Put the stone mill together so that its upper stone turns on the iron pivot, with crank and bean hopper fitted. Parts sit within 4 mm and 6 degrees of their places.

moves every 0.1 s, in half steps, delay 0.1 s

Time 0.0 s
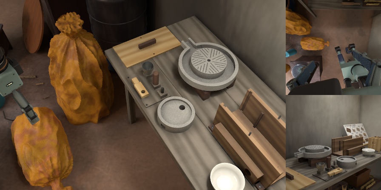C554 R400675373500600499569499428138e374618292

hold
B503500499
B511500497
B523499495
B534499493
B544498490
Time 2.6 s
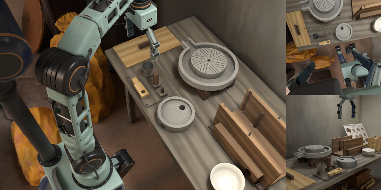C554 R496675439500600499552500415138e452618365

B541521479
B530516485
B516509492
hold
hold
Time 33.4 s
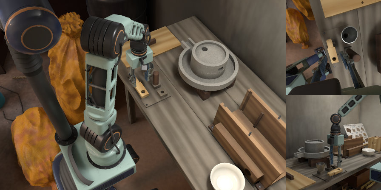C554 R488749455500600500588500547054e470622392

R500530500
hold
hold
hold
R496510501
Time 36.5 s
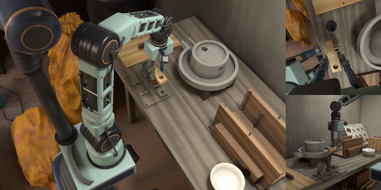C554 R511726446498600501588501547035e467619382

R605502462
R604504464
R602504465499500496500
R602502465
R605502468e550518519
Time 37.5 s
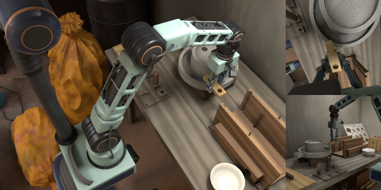C554 R569727433499600500588501548035e500632393

R575510537
R552508529
R527502519
hold
hold
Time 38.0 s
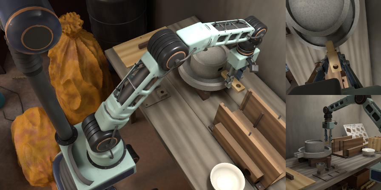C554 R584729440499600500588500547035e510641398

hold
R492500507
R485498513500502500500
R485496518
R487498519
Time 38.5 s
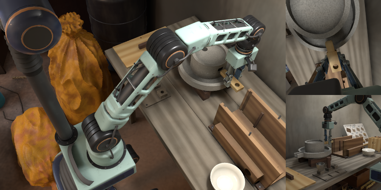C554 R582729442500600501588500547035e508640398

R488500521
R488500523
R487500525
R487500523
R488500521
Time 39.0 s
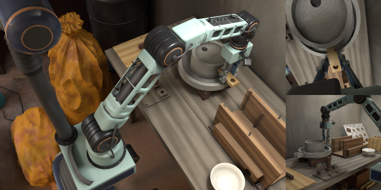C554 R579729448500600500588500547035e507640401

R488500521
R492500513
hold
hold
R500500500500500500521
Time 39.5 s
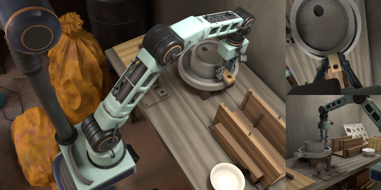C554 R577729451500600501588500547035e507641402

hold
hold
hold
hold
hold
R500494500
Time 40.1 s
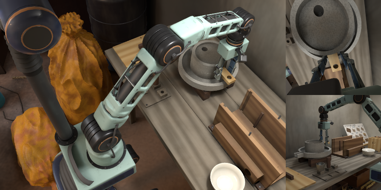C554 R577729451500600501588500547056e507641402

R500470500
R496446499
R474436504
R444444510
R416466513
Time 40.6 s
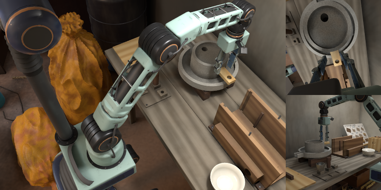C554 R571716452500600501588500547056e501636400

R399494514
R396508515
R392510516
R392510516
R394510516
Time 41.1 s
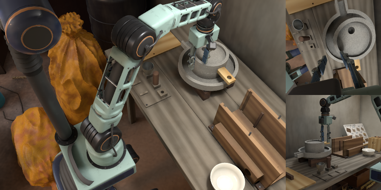C554 R542717456501600500588499547056e484626395

R396510515
R396510515
R394516516501498502500
R400528516
R416550513
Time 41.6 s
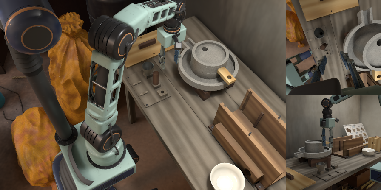C554 R514722460501600500588499547056e471621390

R436570510
R464574505
R488568502
R498560501501500502500
R500552500
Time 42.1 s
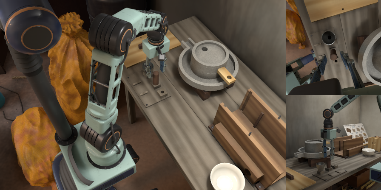C554 R505740462500600500588500547056e474623395

R500528500
hold
hold
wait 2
R500500500500500500460
R500500500500500500460
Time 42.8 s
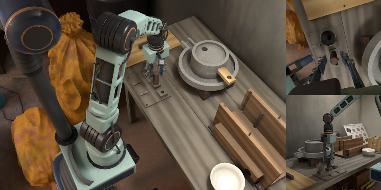C554 R505744462500600500588500547056e475624397

R500500500500500500460
R500500500500500500460
R500500500500500500468
hold
R500488500
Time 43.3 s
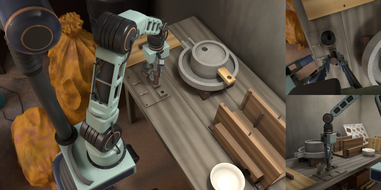C554 R505744462500600500588500547027e475624397

R500468500
R500448500
R500434500
R502420499
R502406499
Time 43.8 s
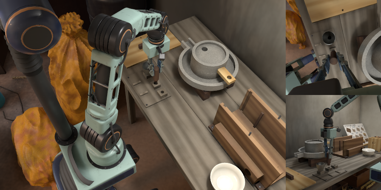C554 R505731462500600501588500547027e470621391

R511398496
R525400494
R549412490
R573432485
R592458480
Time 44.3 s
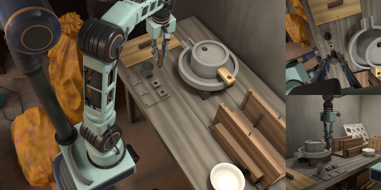C554 R512705460500600501588500547027e469620386

R602482477
R606496476
R608502475
R608502475
R606502476
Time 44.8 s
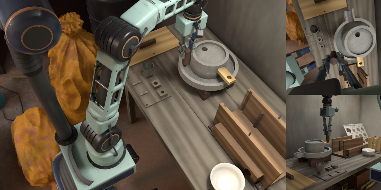C554 R540702454499600501588501547027e482624392

R606502476499500498500
R604502477
R602502477
R602504477
R587512482e554538523
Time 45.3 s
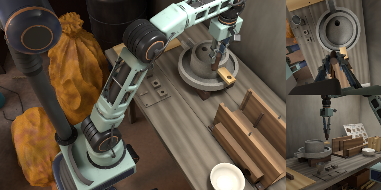C554 R569702447499600501588501547027e500634397

R559522487e537528515
R530522495
R511512496
R502502499
hold
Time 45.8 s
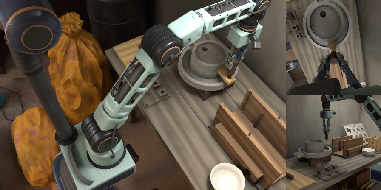C554 R580706444499600501588500547027e505638399

hold
R500508500
R500518500
R500522500
R500522500
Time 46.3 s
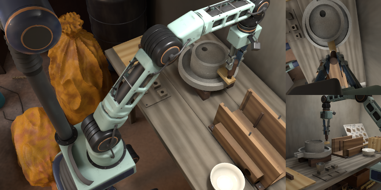C554 R580708444500600501588500547027e505638399

R500522500
R500522500
R500512500
R500504500
R500500500
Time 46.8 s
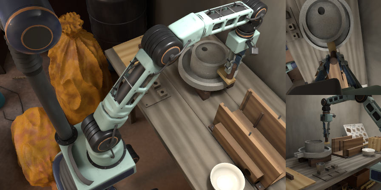C554 R580713445500600501588500547027e506638399

hold
R500500500500500500540
R500500500500500500540
R500500500500500500540
R500500500500500500540
R500500500500500500531
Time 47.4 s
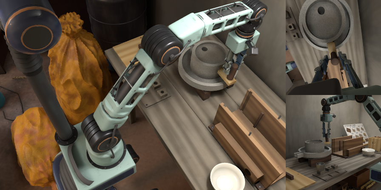C554 R580713445500600501588500547056e506638399

hold
hold
hold
R500496500
R500472500
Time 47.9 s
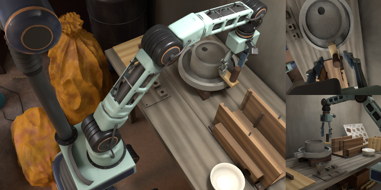C554 R580713445500600501588500547081e506638399

R494450502
R464456514
R431476529
R413496537
R407512537
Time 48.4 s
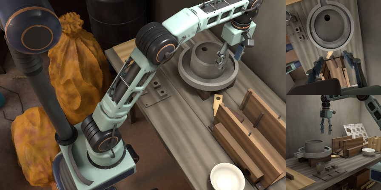C554 R570705449500600501588500547081e497633398

R405522537
R403522538
R403522538
R407522537
R407522537
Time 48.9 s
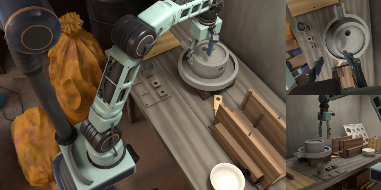C554 R544710459500600500588500547081e483626396

R405520539
R404522540
R405522537
R407522537
R407524537
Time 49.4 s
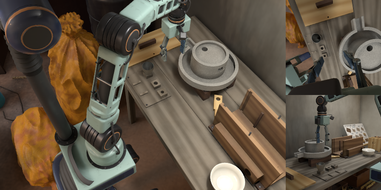C554 R518717469500600500588500547081e475624397

R409536536
R418550533
R438568524
R459580516
R479580507
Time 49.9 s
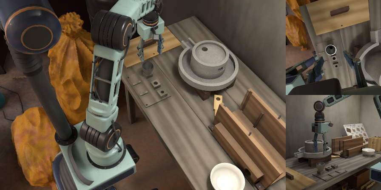C554 R497730478501600500588500547081e473626403

R492570502
R498558501
R500546500
R500526500
hold
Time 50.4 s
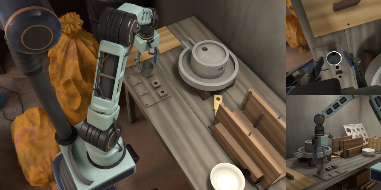C554 R496747479500600500588500547081e476629409

R500500500
hold
R502500499500500500469
hold
hold
hold
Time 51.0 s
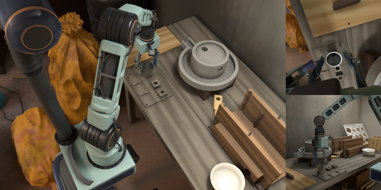C554 R496747479500600500588500547068e476629409

hold
hold
R500496500
R500478500500500500493
R501458502500500500504
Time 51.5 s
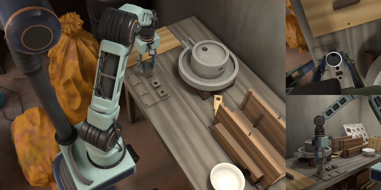C554 R496745479500600500588500547055e476628408

R501440502
R500428500
R500412500
R503400501
R513398500
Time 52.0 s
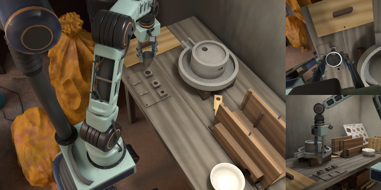C554 R496724479500600500588500547055e472624400

R526400502
R550414505
R574434507
R595460509
R604482510
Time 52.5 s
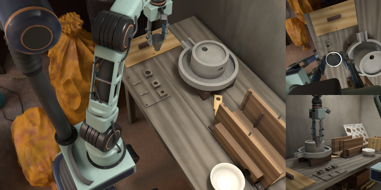C554 R511703480500600500588500547055e476625401

R609496511
R608502509
R606502510e548536539
R606502510
R604502510
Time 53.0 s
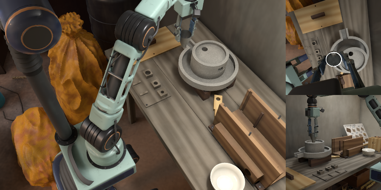C554 R541702482499600500588501547055e491635411

R600504510
R580508508
R554510505
R528506503
hold
